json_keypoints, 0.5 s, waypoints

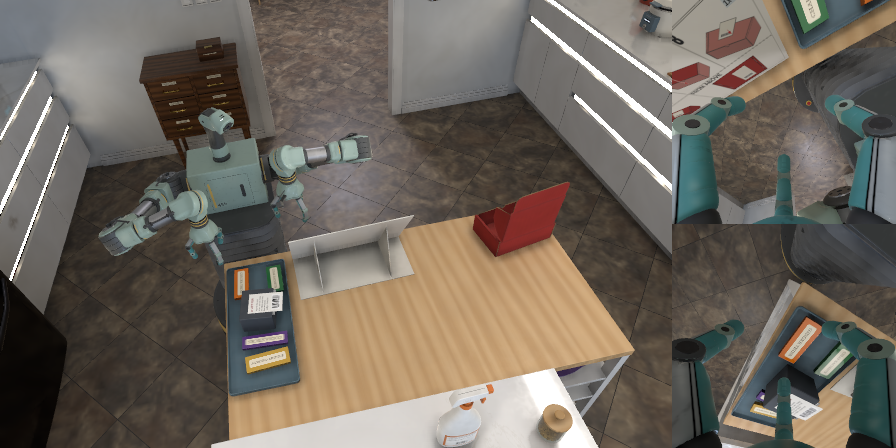R 383 -83 160, 0 -1 -100, 4 100 -1, 97, tips 0 -58 147, 48 28 147, -48 28 147. L 306 228 201, 0 0 -100, 0 -100 0, 99, tips 0 59 147, 49 -28 147, -49 -29 147. Base. Camera 1530 206 1370, -69 9 -72, 21 97 -8
{"right": {"points": [383.4, -82.4, 279.7, 380.8, -141.3, 160.0, 386.0, -24.8, 159.3], "thumb": [0.0, -58.1, 146.6], "index": [47.9, 27.8, 146.6], "middle": [-48.0, 27.8, 146.6]}, "left": {"points": [306.5, 227.6, 321.3, 306.4, 168.1, 201.2, 306.2, 287.5, 201.4], "thumb": [0.0, 59.4, 146.9], "index": [48.8, -28.3, 146.7], "middle": [-49.5, -28.6, 146.8]}, "base": [0.0, 0.0, 0.000]}

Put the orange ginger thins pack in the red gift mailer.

{"right": {"points": [417.3, -4.0, 248.3, 413.3, -58.9, 128.1, 421.2, 51.5, 128.4], "thumb": [0.0, -53.2, 146.1], "index": [46.5, 26.6, 146.6], "middle": [-45.7, 26.7, 146.7]}, "left": {"points": [306.1, 227.6, 320.8, 306.1, 169.5, 200.7, 305.9, 286.3, 200.9], "thumb": [0.0, 56.4, 146.9], "index": [49.8, -28.3, 146.7], "middle": [-48.5, -28.6, 146.8]}, "base": [0.1, 0.0, 0.000]}
